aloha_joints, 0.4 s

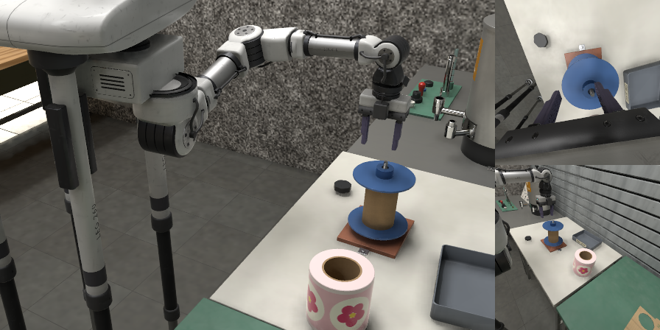R joints -86 103 83 98 -104 -95 -97, 656 296 242, 0 0 -100, 99 -11 0, 64. Torso joints 642. Base. Camera 755 -974 867, -28 82 -49, 94 33 0
[-1.499, 1.791, 1.446, 1.709, -1.811, -1.661, -1.693, 0.58, 0.642, 0.000, 0.000, 0.000]

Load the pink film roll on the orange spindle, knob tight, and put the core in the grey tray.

[-1.422, 1.737, 1.513, 1.739, -1.750, -1.599, -1.783, 0.58, 0.642, 0.000, 0.000, 0.000]
